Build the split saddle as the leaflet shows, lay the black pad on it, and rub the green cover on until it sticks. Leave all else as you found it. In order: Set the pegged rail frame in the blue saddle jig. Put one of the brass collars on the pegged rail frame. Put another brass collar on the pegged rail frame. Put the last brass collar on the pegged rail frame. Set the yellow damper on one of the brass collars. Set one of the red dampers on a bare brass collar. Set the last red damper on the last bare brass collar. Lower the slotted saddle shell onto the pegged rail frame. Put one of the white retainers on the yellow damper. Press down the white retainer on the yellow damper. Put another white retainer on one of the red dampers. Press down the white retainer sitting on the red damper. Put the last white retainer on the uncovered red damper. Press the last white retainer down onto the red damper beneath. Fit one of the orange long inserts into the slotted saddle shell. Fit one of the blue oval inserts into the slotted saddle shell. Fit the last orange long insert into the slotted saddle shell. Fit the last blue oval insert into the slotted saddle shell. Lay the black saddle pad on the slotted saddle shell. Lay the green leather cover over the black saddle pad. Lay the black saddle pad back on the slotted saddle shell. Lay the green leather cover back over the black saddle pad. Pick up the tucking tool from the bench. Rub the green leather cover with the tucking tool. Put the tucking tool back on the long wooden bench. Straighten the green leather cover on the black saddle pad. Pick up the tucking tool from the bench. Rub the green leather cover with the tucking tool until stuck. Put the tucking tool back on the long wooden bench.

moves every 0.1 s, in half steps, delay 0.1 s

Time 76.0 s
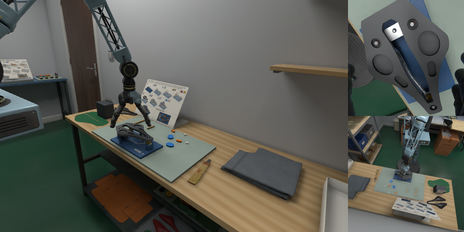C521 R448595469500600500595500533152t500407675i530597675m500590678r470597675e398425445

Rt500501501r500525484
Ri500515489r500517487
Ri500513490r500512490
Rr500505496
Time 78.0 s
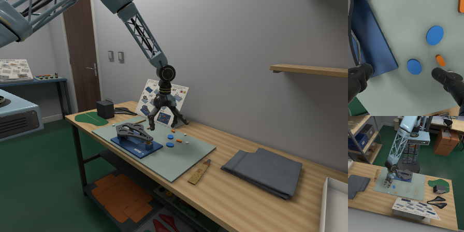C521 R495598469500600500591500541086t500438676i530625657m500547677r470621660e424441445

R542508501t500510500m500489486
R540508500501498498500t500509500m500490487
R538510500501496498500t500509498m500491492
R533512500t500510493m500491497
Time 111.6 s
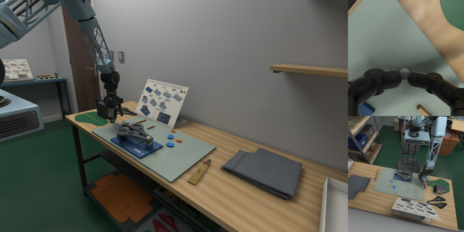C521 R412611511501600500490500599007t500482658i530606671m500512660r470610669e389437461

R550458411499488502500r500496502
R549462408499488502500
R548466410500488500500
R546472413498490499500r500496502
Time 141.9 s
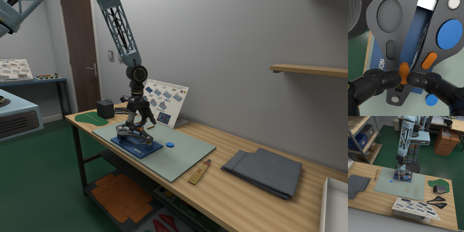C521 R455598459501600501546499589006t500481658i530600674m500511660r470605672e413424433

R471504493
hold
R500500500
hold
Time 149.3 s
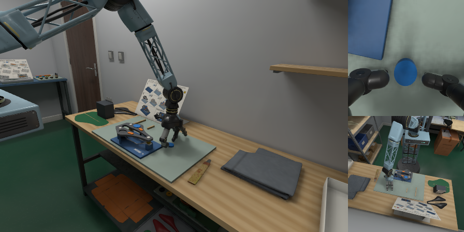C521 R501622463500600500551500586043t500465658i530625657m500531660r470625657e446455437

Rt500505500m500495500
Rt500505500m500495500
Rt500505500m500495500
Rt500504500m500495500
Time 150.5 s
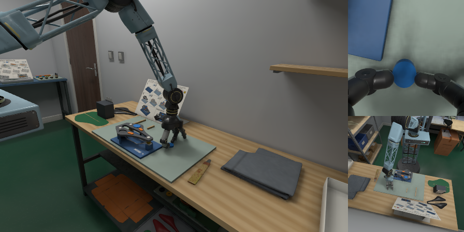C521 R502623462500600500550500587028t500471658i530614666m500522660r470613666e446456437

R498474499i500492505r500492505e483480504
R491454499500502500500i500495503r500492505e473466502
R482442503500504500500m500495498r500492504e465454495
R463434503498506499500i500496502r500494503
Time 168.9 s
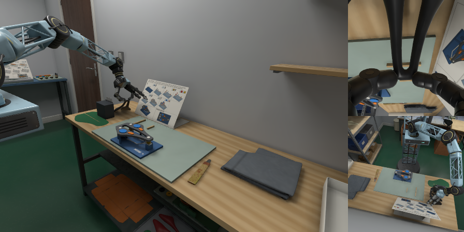C521 R421590565537585464573497568020t500476658i530621660m500519660r470621660e352491491

R510456504486492489500
R507454500484492488500
R509456501484494488500i500501500
R510450499482494484500
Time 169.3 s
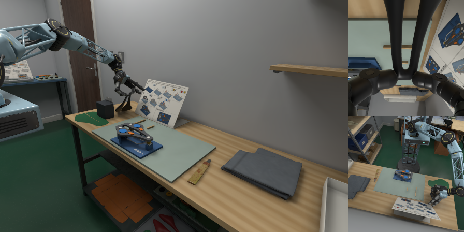C521 R423581566546578457569499573020t500476658i530622660m500519660r470621660e351494492

R511434493479494477500
R510426488476496475500
R512430481477498476500
R513438468483500482500
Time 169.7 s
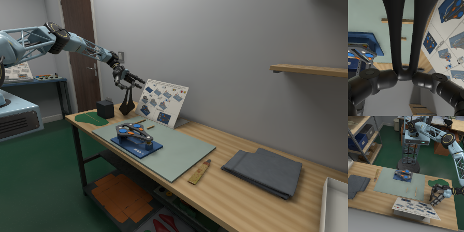C521 R426566564559563449566500575020t500476658i530622659m500519660r470621660e349497492

R508444450490500489500e448456486
R501450434t500501500i500502498m500502500r500503497e432432476
R496460424498500496500
R490468418i500502498
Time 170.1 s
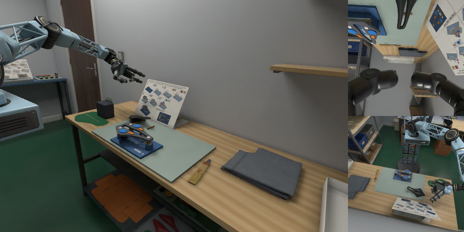C521 R427555552563555445566500575018t500477658i530623658m500518660r470623659e336484487

R486474418497500498500
R484480417
R485486415
R486488413498502499500
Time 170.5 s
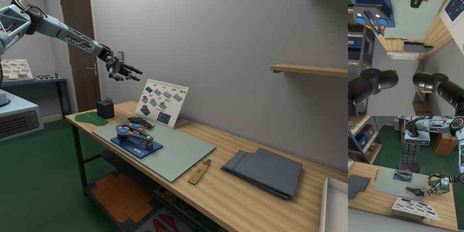C521 R424550535564554445566500575020t500477658i530624657m500520660r470624657e324469479

R486490413
R487494416498500499500e452462460
R488498414498500499500e454466461
R490498418
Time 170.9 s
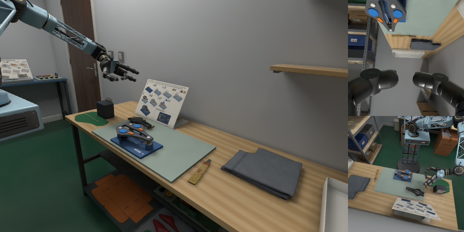C521 R422548517564553444566500575020t500477658i530624657m500520660r470624657e314460470

R498500425498500499500
R502502433
R504502441498502496500
R508502450
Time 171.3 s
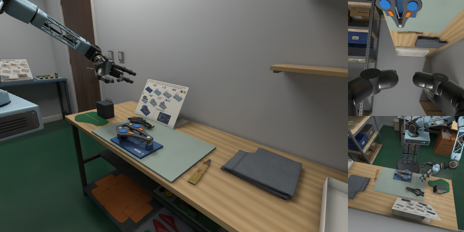C521 R421548501565551444566500575020t500477658i530624657m500520660r470624657e309455465

R510502459
R511500467
R512502474
R508502484
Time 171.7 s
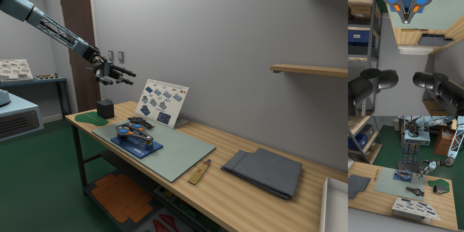C521 R423548493565550443566500575020t500477658i530624657m500520660r470624657e308453463

hold
hold
hold
R524514511504500505500t500499500m500502500
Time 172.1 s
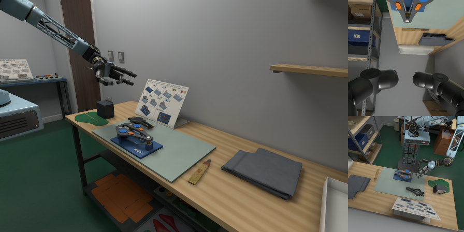C521 R424549491565550443566500575020t500477658i530624657m500520660r470624657e308453463

R547532520510502514500t500495500m500505500
R561548527518504521500t500492500m500509500
R559558526523504524500
R558562525526504526500
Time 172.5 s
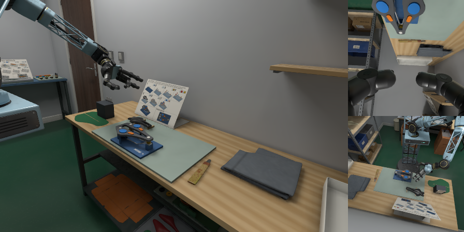C521 R435558497556564448568500573033t500471658i530624657m500527660r470624657e323451469

R556568524527504529500
R556570524528504530500
R553570522529506528500
R551570520531506526500
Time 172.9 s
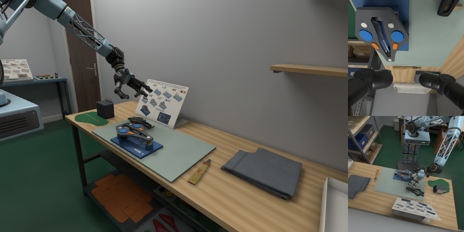C521 R446574502540582459571501571036t500469658i530624657m500529660r470624657e346448472

R548570521529504525500e601496505
R547568520529504525500e599502504
R543568518529504525500e594510505
R546570517529504525500e589522509
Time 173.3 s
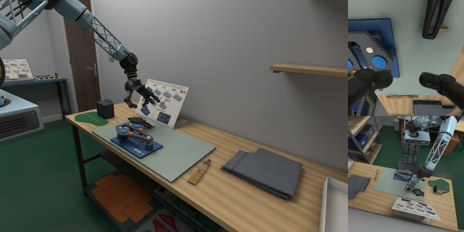C521 R456589507523594475573501568037t500469658i530624657m500529660r470624657e366450474

R546576517529504525500e587534512
R543580518531506526500e590540512
R541580517532506525500e589546509
R535574513524504518500e577544506
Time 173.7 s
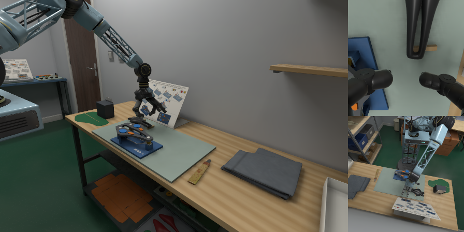C521 R465606511504600493576501566037t500469658i530624657m500529660r470624657e384459478

R521564508515502510500e556536505
R507540504
R500516500
hold
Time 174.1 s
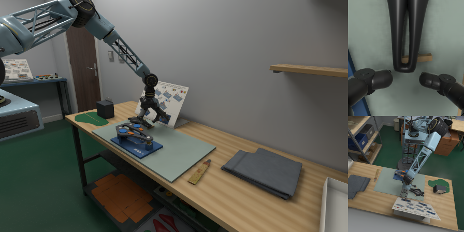C521 R468615512500600499576500565037t500469658i530624657m500529660r470624657e391465479

R500500500
hold
hold
R502508497
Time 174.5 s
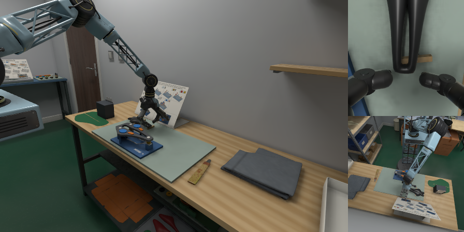C521 R468615512500600500576500565037t500469658i530624657m500529660r470624657e392465479

R503516495502502501500
R503522495
R501524498
R497520501
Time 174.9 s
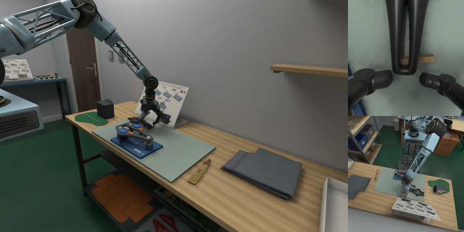C521 R469619511500600500577500564037t500469658i530624657m500529660r470624657e394467479

R497514501
hold
hold
R500500500
hold
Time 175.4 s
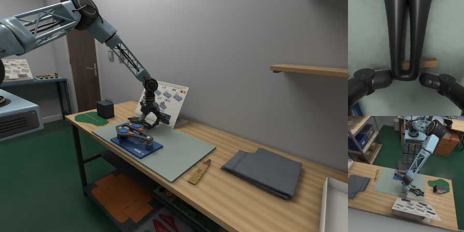C521 R468621511500600500577500564037t500469658i530624657m500529660r470624657e395468479

Rt500504500m500498500
Rt500508500m500495500
R501498498t500507500
Rt500504500m500495500
Rm500495500
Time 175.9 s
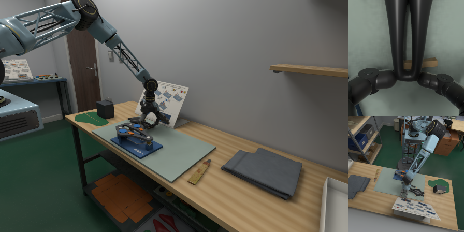C521 R468621511500600500577500564027t500475658i530624657m500525661r470624657e395468479

Rt500502500
Rt500500499i500499501m500497498r500500501
Rt500502498i500495504m500493497r500496504
Rt500504497i500493506m500490496r500493506
Ri500492506r500493506
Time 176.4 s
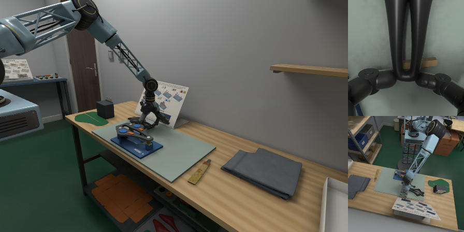C521 R468621511500600500577500564023t500475658i530620660m500521659r470621660e395468479

R500498500498500499500t500505498i500492506r500492506
R499488502495500497500i500492506r500492506
R498476503491500492500t500505499i500492505m500494498r500492506
R495458504484498485500i500492505r500492505
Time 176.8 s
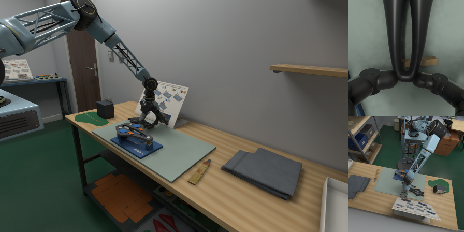C521 R468618511503600497577500564019t500477657i530611668m500519659r470612667e390468480

R494442506477496481500i500492505m500495499r500492505e400514527
R491424511473494476500t500503499i500492505m500497499r500494504e387518525
R488414516471492475500m500498499r500496502e383518520
R485408519471490475500t500502499i500501499m500498499r500501499e386522515
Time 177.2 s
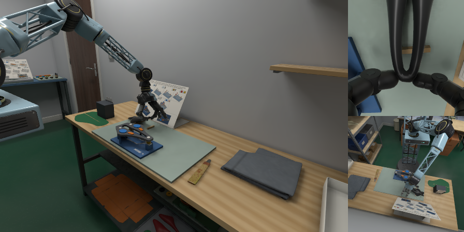C521 R467603513519596480574500567019t500477658i530601673m500519660r470604672e369470485

R481408523471490472500t500502500i500507496m500498500r500504497
R475410529471490472500t500501500i500510494m500498500r500508495
R470408533471490472500i500510494r500509494
R464410534471492472500i500509494m500498499r500509494
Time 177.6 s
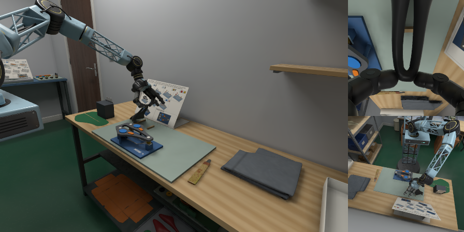C521 R462583519538585464569500573020t500477658i530611668m500520661r470610668e348475486

R458410537472494470500i500507495r500507495e412550504
R450416537472496470500i500505496r500505496e418556502
R448420533473498471500i500504497r500504497e429554500
R449426524475498472500i500503497r500504497
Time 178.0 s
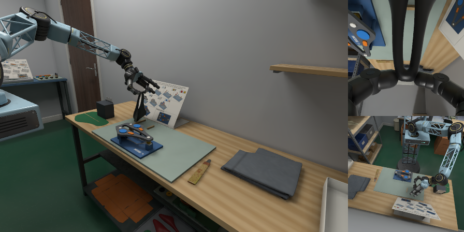C521 R452564526555568452566499575021t500477658i530618663m500521661r470618662e331484486

R447434516477500476500i500503498
R446448499485500486500i500502498
R448460481493500493500r500501499
R450468463495502497500i500501499
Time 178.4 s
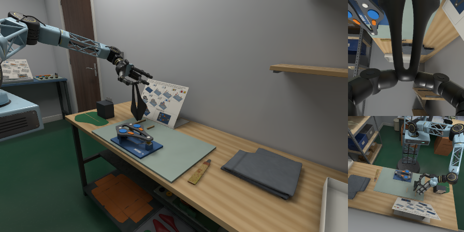C521 R441552526563556446566499576021t500477658i530619662m500521661r470621660e319485483

R449478458497502498500
R452486453497500498500e439486469
R454488445497500498500e438490468
R459490441497502498500
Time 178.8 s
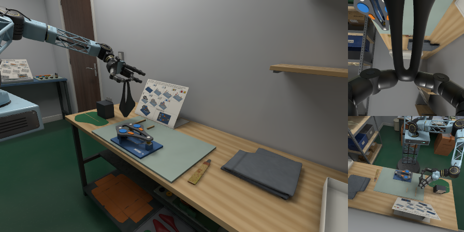C521 R430549516564554445566500576021t500476658i530620661m500521661r470621660e306481476

R464494441497502498500
R471498441
R477500443497500498500
R487500446
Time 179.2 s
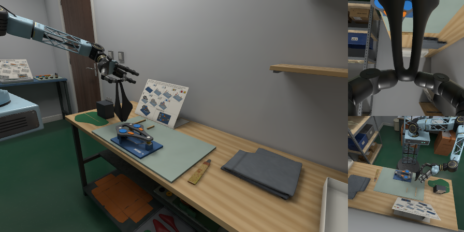C521 R424548503565552444566500575021t500476658i530621661m500521661r470621660e296478469

R492502452498502499500
R498502458498502499500e480504487
R503502466e483504489
R503502473498500499500
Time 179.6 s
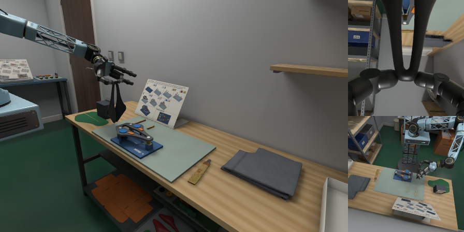C521 R423548494565551443566500575021t500476658i530621661m500521661r470621660e291477466

R506500480r500501499
R504500486
R502500497
hold
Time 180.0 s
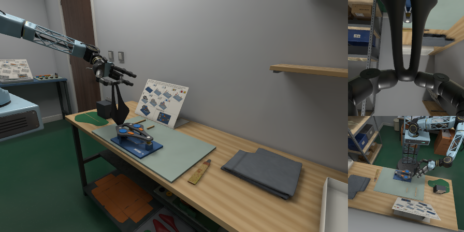C521 R424548491565550443566500575021t500476658i530621661m500521661r470622659e291477465

hold
hold
hold
hold
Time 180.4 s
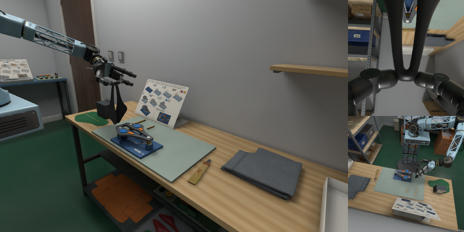C521 R424549491565550443566500575021t500476658i530621661m500521661r470622659e291477465

hold
hold
hold
hold
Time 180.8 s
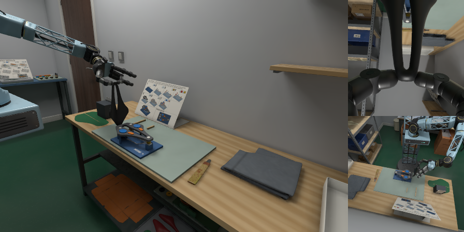C521 R424549492565550443566500575021t500476658i530621661m500521661r470622659e291477465

hold
hold
hold
hold
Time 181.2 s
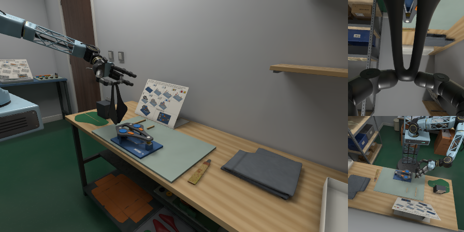C521 R424549492565550443566500575021t500476658i530621661m500521661r470622659e291477465

hold
hold
hold
hold
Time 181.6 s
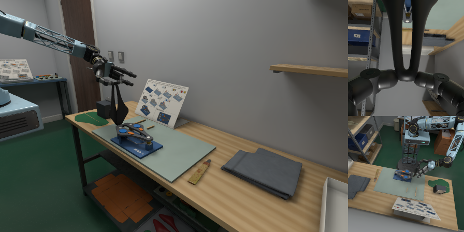C521 R424549492565550443566500575021t500476658i530621661m500521661r470622659e291477465

hold
hold
hold
hold
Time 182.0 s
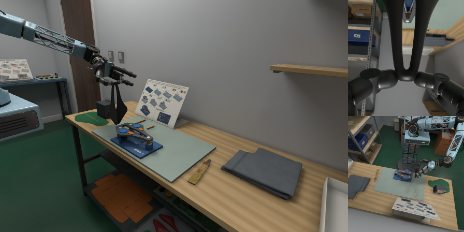C521 R424549492565550443566500575021t500476658i530621661m500521661r470622659e291477465

hold
hold
hold
hold
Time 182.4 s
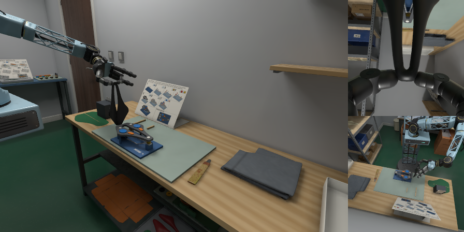C521 R424549492565550443566500575021t500476658i530621661m500521661r470622659e291477465

hold
hold
hold
hold
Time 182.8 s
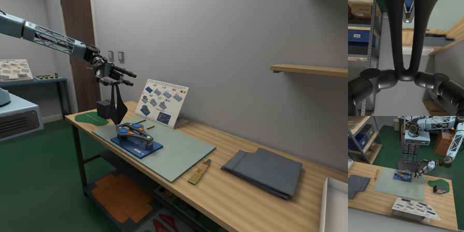C521 R424549492565550443566500575021t500476658i530621661m500521661r470622659e291477465

hold
hold
hold
hold
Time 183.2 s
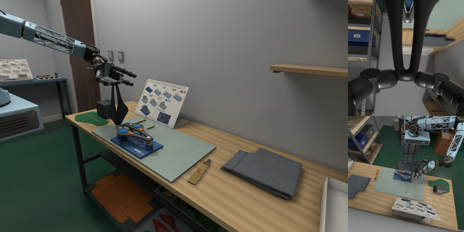C521 R424549492565550443566500575021t500476658i530621661m500521661r470622659e291477465

hold
hold
hold
R510502488
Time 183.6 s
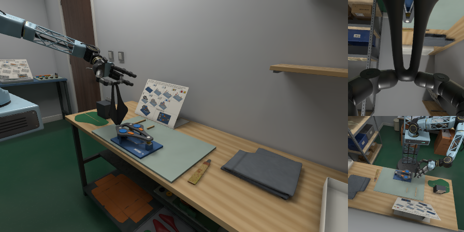C521 R424549492565550443566500575021t500476658i530621661m500521661r470622659e291477465

R521506478
R532506468
R539506465
R548506457
